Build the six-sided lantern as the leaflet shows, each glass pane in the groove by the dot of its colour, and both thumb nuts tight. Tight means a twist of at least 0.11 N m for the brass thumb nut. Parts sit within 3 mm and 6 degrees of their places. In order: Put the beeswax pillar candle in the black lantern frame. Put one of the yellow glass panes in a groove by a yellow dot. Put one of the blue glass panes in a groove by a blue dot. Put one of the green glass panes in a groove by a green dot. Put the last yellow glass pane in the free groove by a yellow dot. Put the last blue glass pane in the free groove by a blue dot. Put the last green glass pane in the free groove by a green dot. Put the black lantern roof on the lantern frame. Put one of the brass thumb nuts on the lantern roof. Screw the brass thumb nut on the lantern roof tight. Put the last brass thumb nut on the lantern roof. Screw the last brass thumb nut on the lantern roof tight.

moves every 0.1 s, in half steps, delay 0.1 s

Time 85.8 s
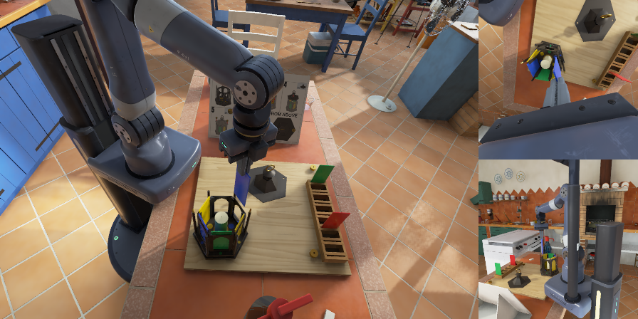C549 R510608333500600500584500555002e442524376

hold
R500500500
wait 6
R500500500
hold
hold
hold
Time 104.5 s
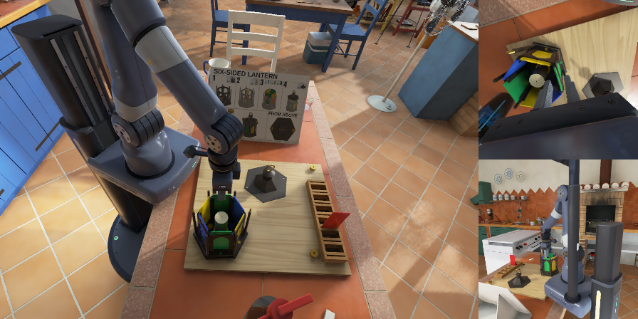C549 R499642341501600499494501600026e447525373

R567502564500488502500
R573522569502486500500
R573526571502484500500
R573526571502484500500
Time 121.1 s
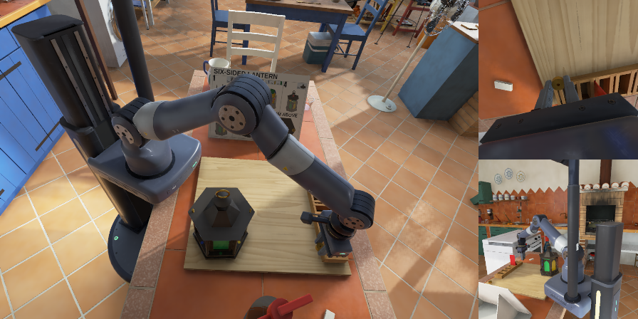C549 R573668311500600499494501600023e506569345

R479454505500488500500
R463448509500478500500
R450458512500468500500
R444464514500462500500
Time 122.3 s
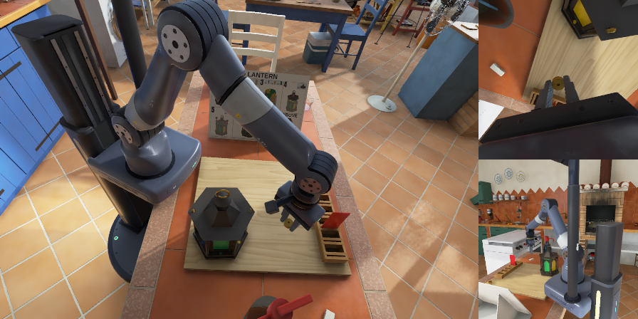C549 R543645319501600500432501573023e483541354

R444466514500464500500
R444466514500464500500
R444466514500462500500
R444466514500464502500
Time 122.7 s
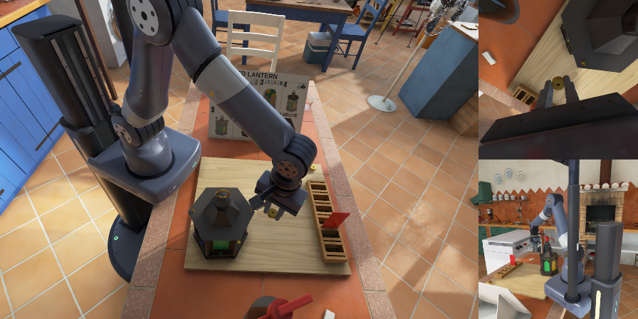C549 R531638323501600500414501551023e471534359

R444466514500464502500
R453472512500470500500
R465478509500478500500
R477486506500486500500
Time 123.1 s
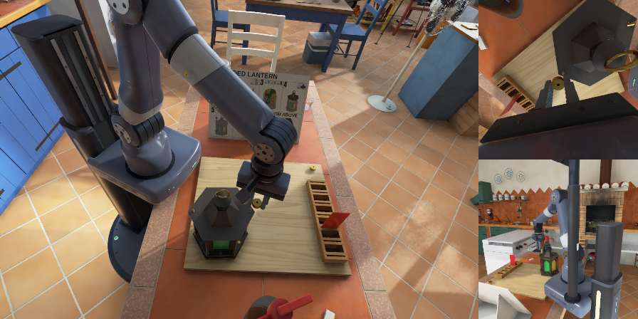C549 R520632326501600500404501529023e461529364

R486492503500492500500
R494496501500496500500
hold
hold
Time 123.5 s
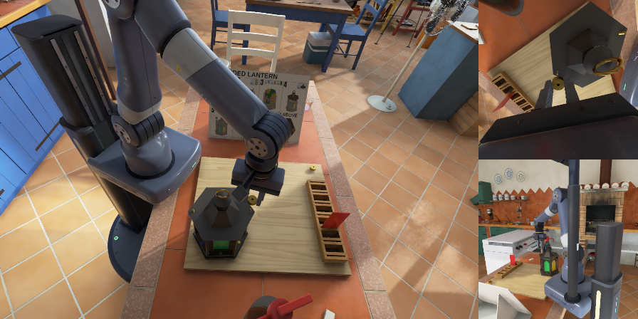C549 R518630326500600500403500523023e457528366

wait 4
R500516500
R502534500
R502538500
R500532500
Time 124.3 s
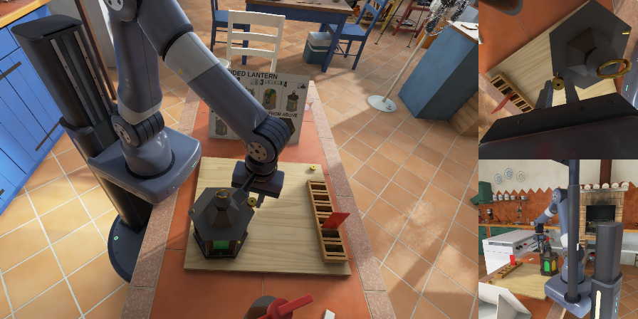C549 R518634326500600500403500523023e459528365

R500524500
R498516500
R498508499
hold
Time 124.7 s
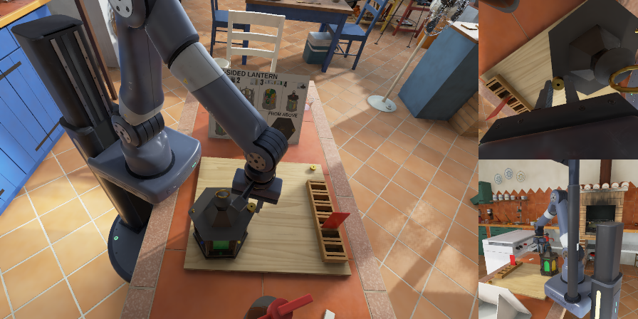C549 R518640326500600500403500523023e462530363

hold
hold
R498502500
R500506500
R500508500
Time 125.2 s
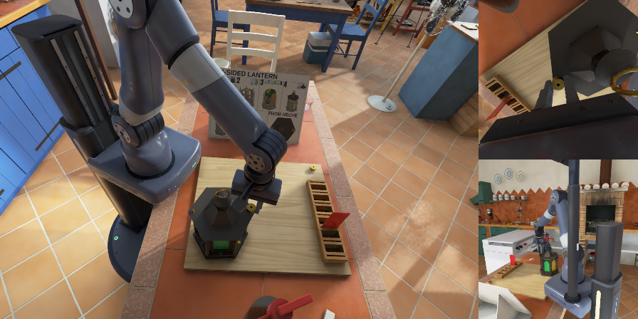C549 R518640326500600500403500523023e462530363

R500506500
R500504500499500502500
R500504500499508506500
R500504500499544506500
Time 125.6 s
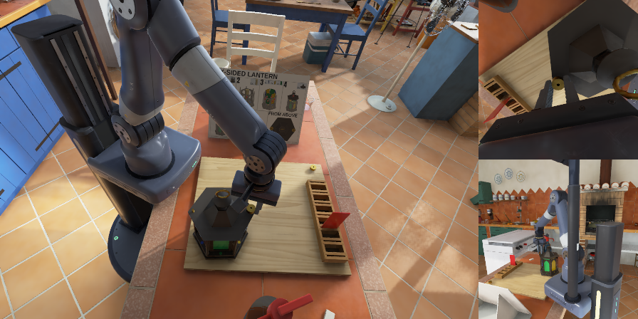C549 R518642326500600500403500523023e463530362

R500504500499584502500
R500504500498604500500
R500504500498606500500
R500504500499606502500
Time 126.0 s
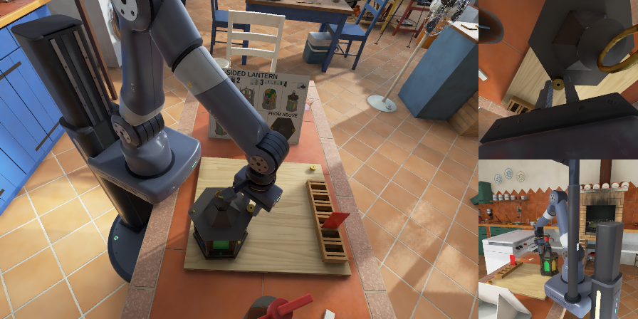C549 R518642326498600500427499569023e464530362

R500504500497606503500
R500504500496608501500
R500502500498606500500
R500502500498608500500
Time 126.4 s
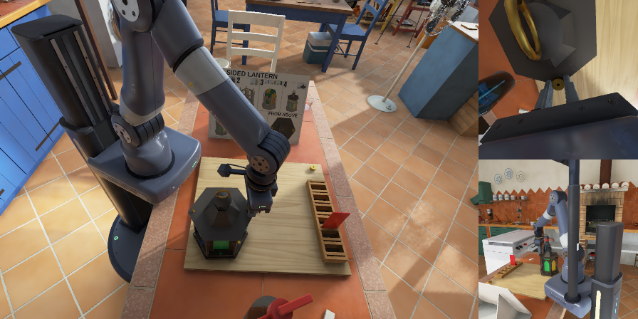C549 R518642326497600499497500600023e464530362

R500502500496608501500
R500502500496608501500
R500502500496608501500
R500502500496608501500
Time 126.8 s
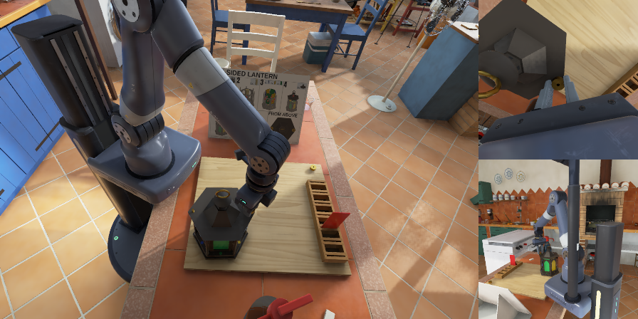C549 R518642326497600500570502571023e465531362

R500502500494610501500
R500502500494608501500
R500502500496608501500
R500502500496608501500
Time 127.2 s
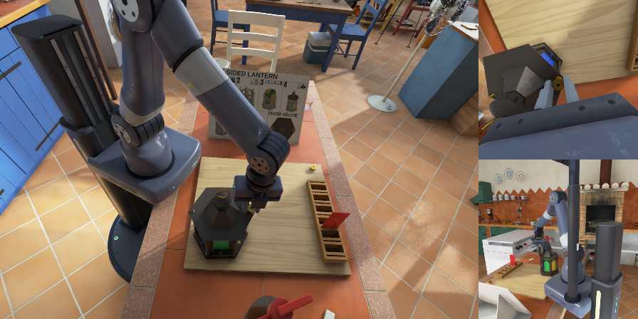C549 R518642326497600500600503500023e464531362

R500502500496606501500
R500502500496608501500
R500502500498606500500
R500502500498606500500
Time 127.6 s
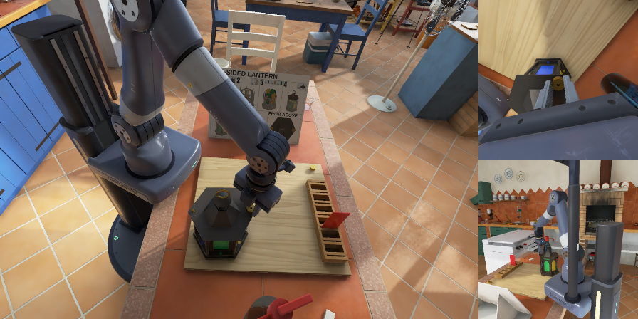C549 R518642326497600500568502427023e464531362

R500502500496608501500
R500502500496606501500
R500502500496600501500
R500500500498564500500
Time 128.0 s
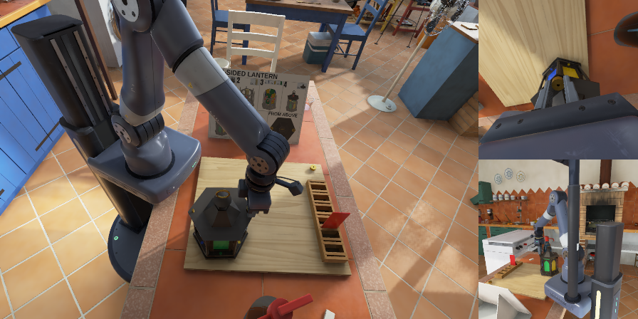C549 R518642326497600500496500400023e464531362

hold
hold
hold
R500500500500500500515
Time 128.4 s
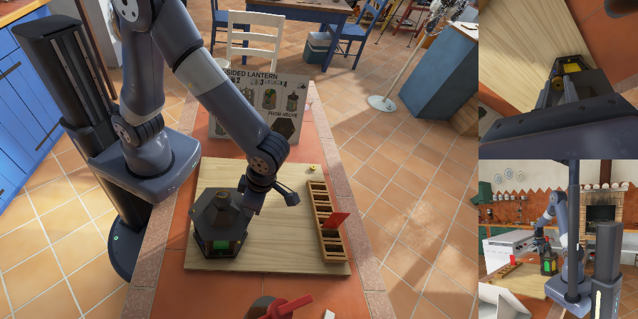C549 R518642326497600500469499405023e464531362

R500500500500500500508
hold
hold
R498500499500476500500
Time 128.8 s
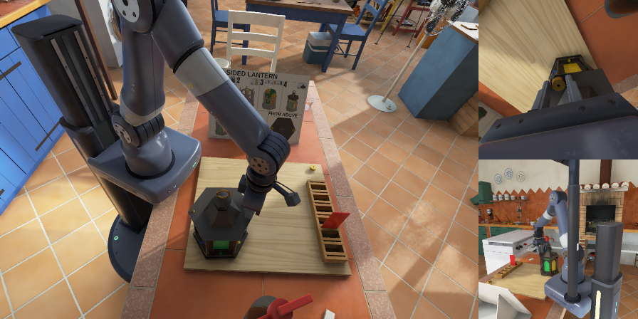C549 R518642326497600500469499405031e465531362

R498500499502432500500
R498500500502402500500
R498498500504392499500
R498498500504390499500
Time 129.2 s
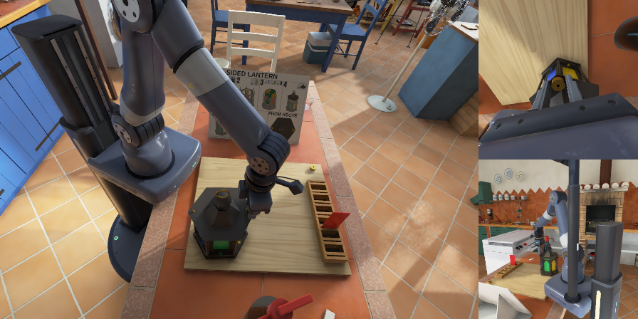C549 R518642326497600500521501402031e465531362

R500500498504392499500
R500500500504390499500
R498500500504390499500
R498498500504390499500
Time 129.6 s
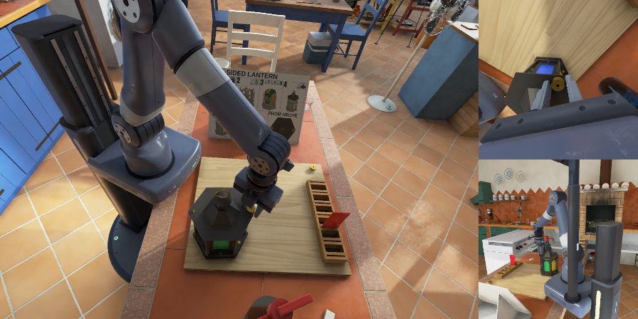C549 R518642326497600500586503449031e465531361

R498498499502390500500
R500500500501392498500
R498500500504390499500
R498498500504392501500
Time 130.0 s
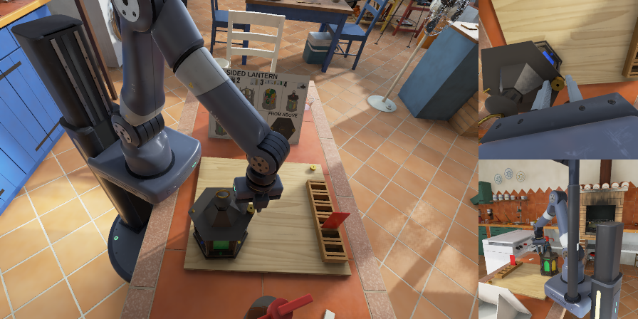C549 R518642326497600499596503529031e464531362

R498500499504392499500
R500500500504390499500
R498498500502390500500
R498498500502390500500
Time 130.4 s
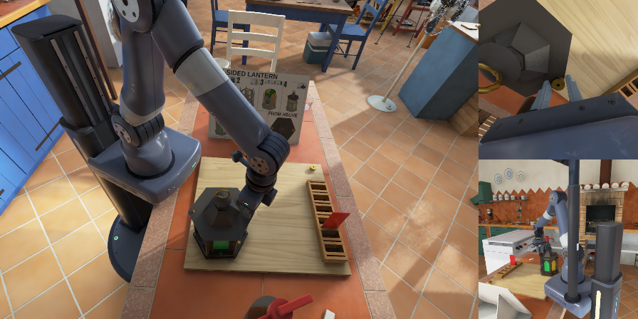C549 R518642326497600500544502590031e465531362

R498500499504390499500
R500500498504392499500
R500500500504390499500
R498498500502390500500
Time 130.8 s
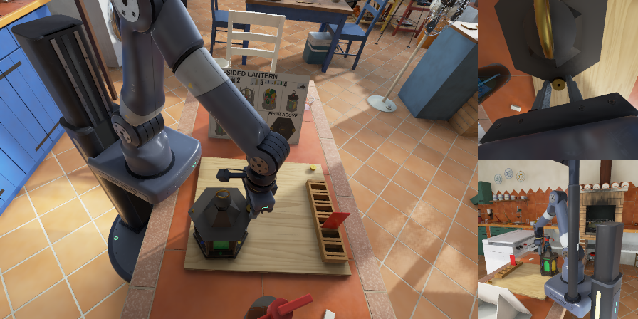C549 R518642326497600500464499593031e464531362

R498500500502390500500
R498500500504390499500
R500500500504390499500
R500498500502392500500
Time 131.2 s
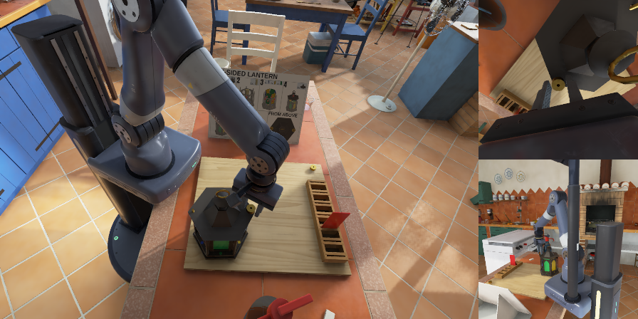C549 R518642326497600500407497537031e464531362

R498498500502390500500
R498498500504392499500
R498500499504390499500
R500500498502416500500
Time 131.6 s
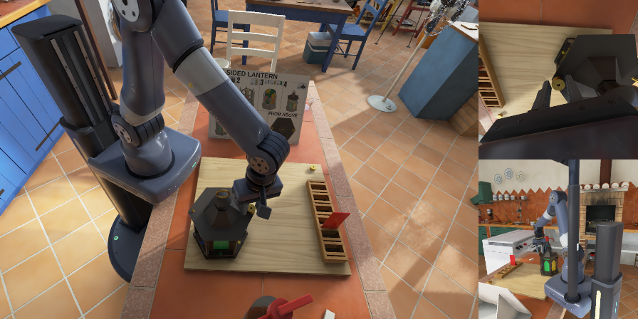C549 R518642326497600500409497458031e464531362

R500500500502458500500
hold
hold
R498498500500500500469
hold
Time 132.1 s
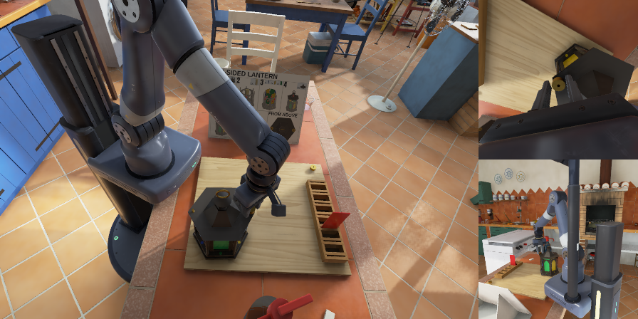C549 R518642326497600500425498434031e465531361

hold
hold
R500500500500508498500
R500500500498546499500
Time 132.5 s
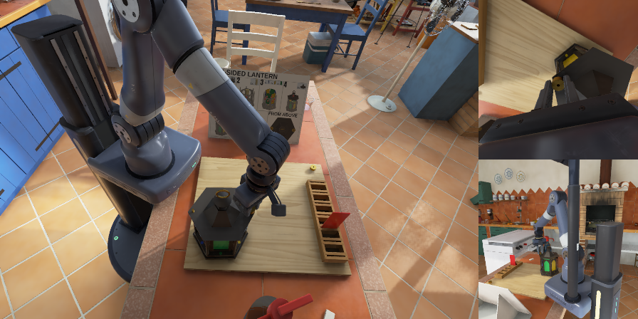C549 R518642326497600500425498433023e465531362

R500500500496586501500
R498500500496606501500
R498500500496610501500
R498500500497612503500
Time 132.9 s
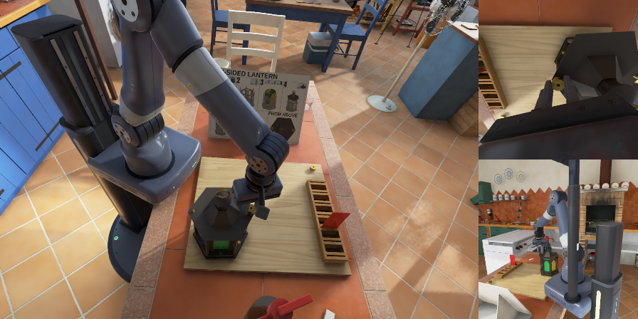C549 R518642326498600500402498480023e464530362

R500500500497610503500
R500500500497608503500
R500500500496610501500
R500500500498610500500
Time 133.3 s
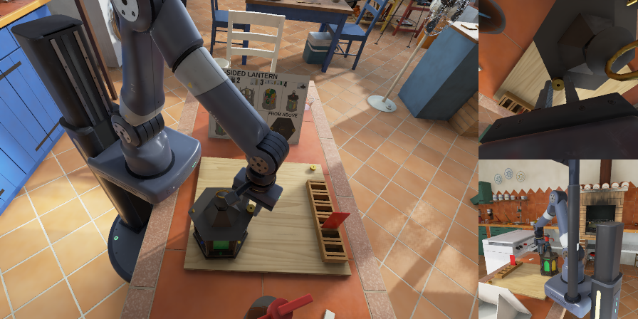C549 R518642326497600500419498559023e464531362

R500500500498610500500
R500500500496610501500
R500500500496610501500
R500500500496610501500
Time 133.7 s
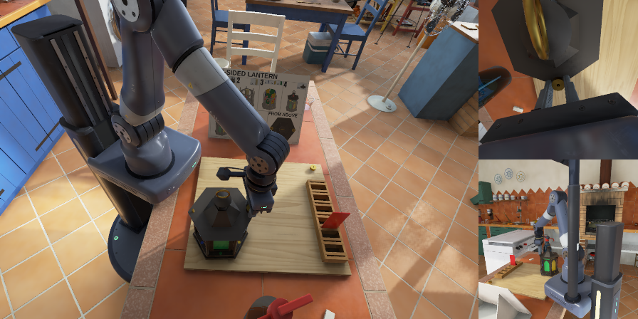C549 R518642326497600500489500599023e465531362

R500498500496608501500
R500498498496610501500
R500498498496608499500
R500498498494608501500
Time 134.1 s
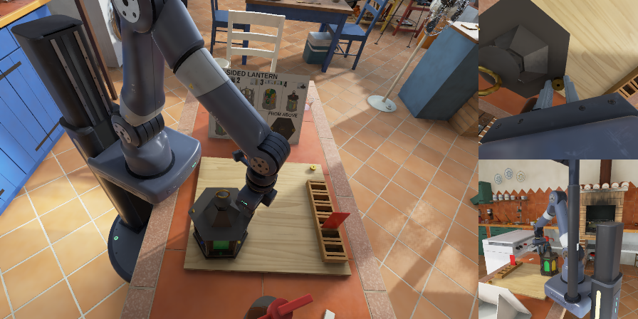C549 R518642326497600501565502576023e465531361

R500498498494610501500
R500498500496610501500
R500498500496610501500
R500498500496610501500
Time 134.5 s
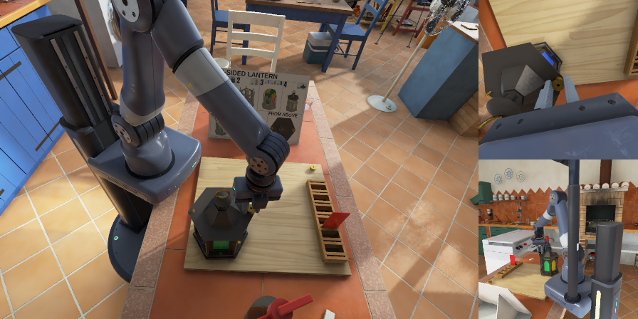C549 R518642326497600501600503505023e464531362

R500498498497608503500
R500498498497608503500
R498498500496610501500
R500498500496608501500
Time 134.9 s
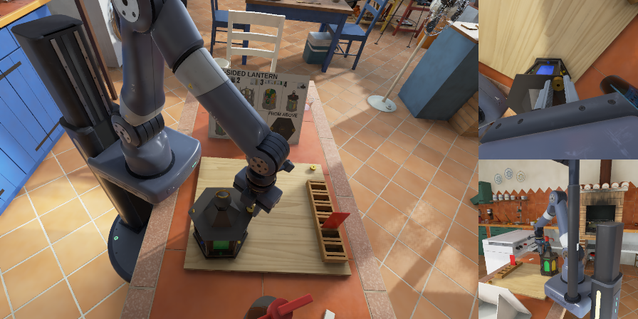C549 R518642326497600500571502429023e465531361

R500498500496608501500
R500498500496608501500
R500498500496604501500
R498498500498564500500
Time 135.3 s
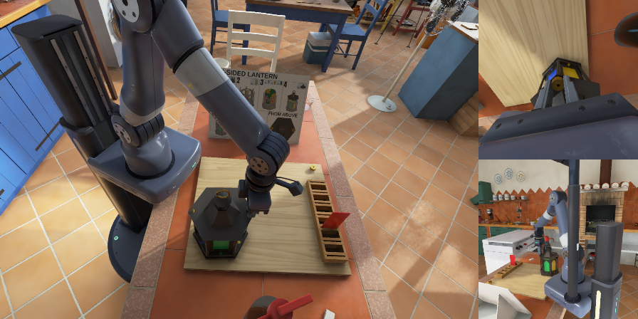C549 R518642326497600500496500400023e465531362

hold
hold
hold
R500498500498500500514
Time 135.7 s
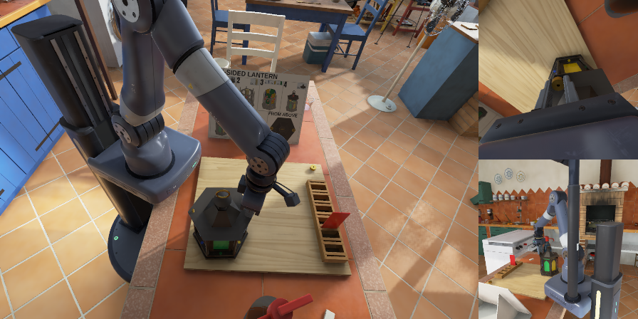C549 R518642326497600501468500405023e465531361

R500500500498500500508
hold
R498500499
R498500499502476500500
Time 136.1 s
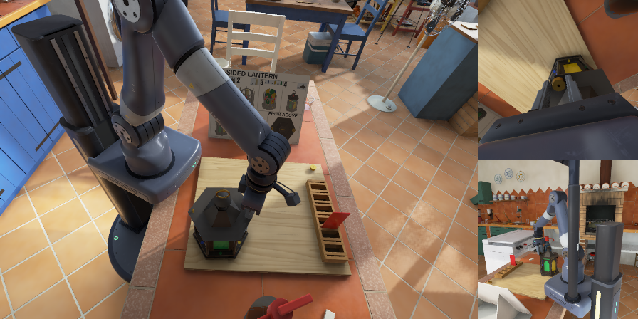C549 R518642326497600500468499405031e465531362

R498500499502432500500
R498498500504400499500
R498498500504390499500
R498498500504392499500
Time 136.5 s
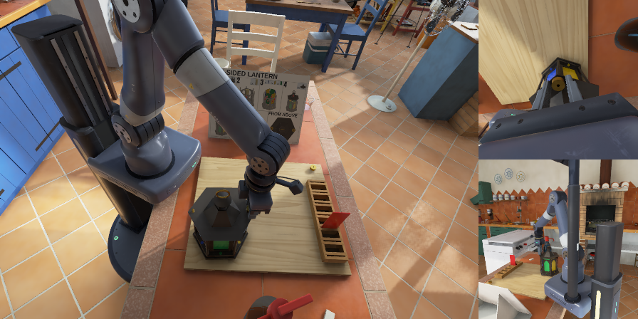C549 R518642326497600500522501402031e465531361

R498500500504392499500
R500500500504392499500
R500500498504392499500
R498498500503390497500
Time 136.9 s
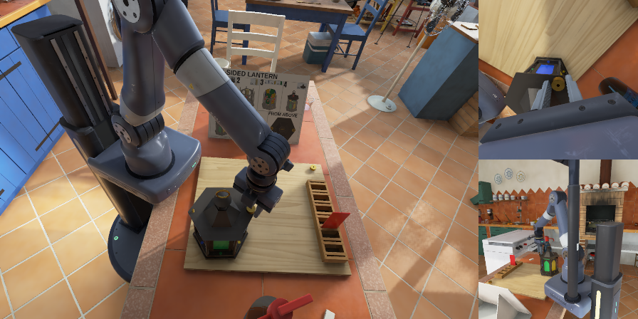C549 R518642326497600500586503449031e465531361

R498498500503390497500
R498500500502390500500
R500500500502390500500
R500500500504388499500
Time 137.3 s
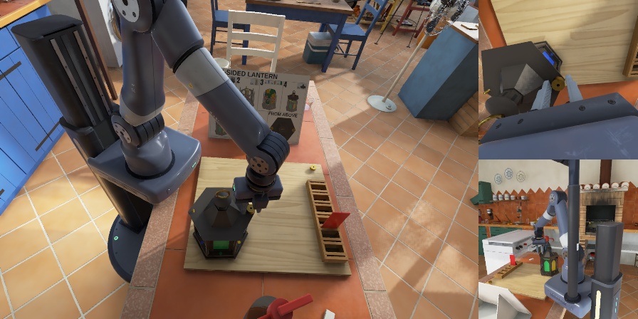C549 R518642326497600500596503529031e465531362

R498498499504392499500
R498498499502390500500
R498500500502392500500
R498500500502392500500
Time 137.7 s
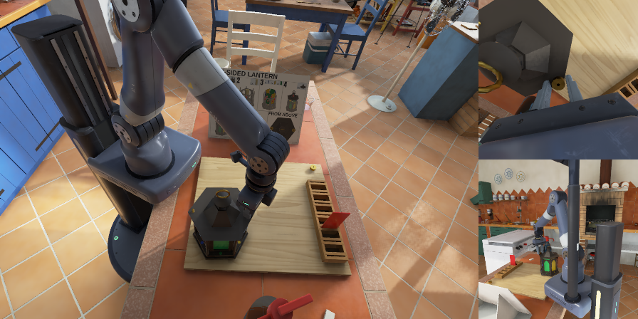C549 R518642326497600500544502590031e464531362

R498500500504390499500
R498498500504392499500
R500500500502390500500
R500500500502390500500
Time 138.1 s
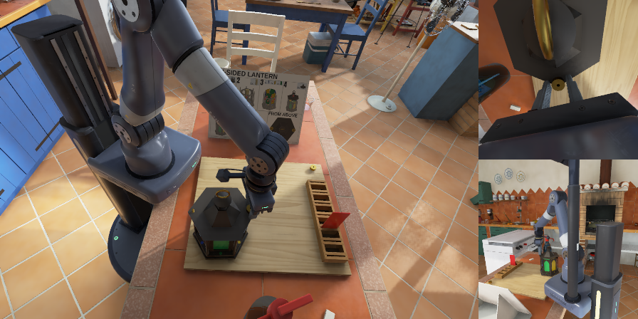C549 R518642326498600500464499593031e464531362

R498500500502392500500
R498498499504390499500
R498498499504390499500
R500500500502390500500
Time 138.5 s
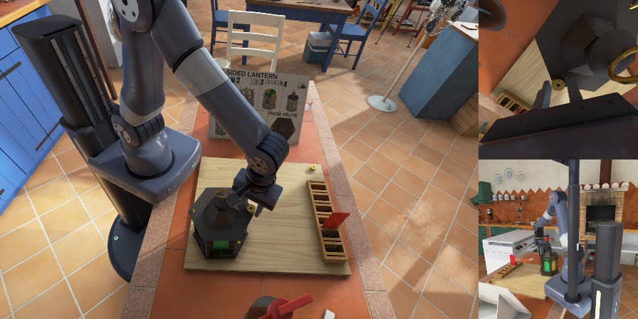C549 R518642326498600500407498537031e464531362

R500500500502390500500
R498498500504390499500
R498498500504392499500
R498498500502414500500
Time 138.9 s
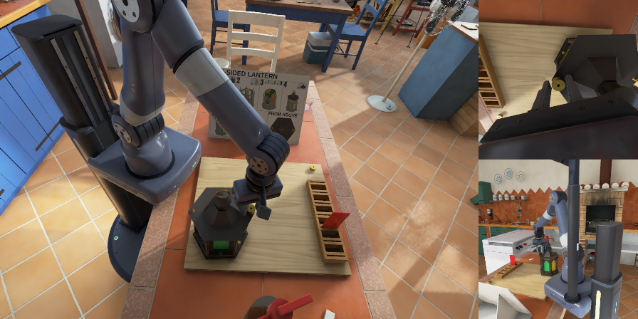C549 R518642326497600500409498458031e465531362

R500500500500456500500
hold
hold
hold
R498498499500502500469
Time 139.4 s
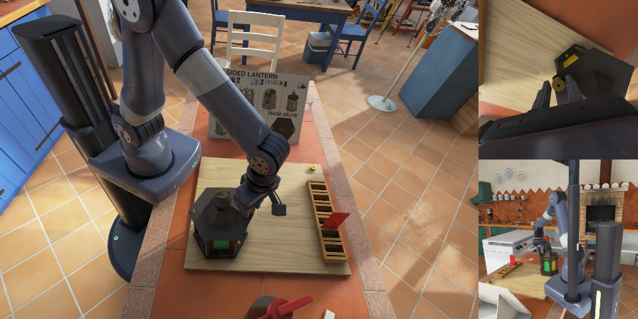C549 R518642326497600500426498433031e465531362

hold
hold
hold
R498500500500524500500
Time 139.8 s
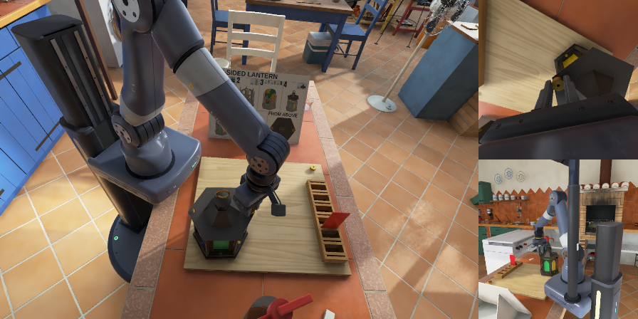C549 R518642326497600500425498434023e465531362

R498500500498568500500
R498500500498598500500
R498500500496608501500
R498500500496608501500
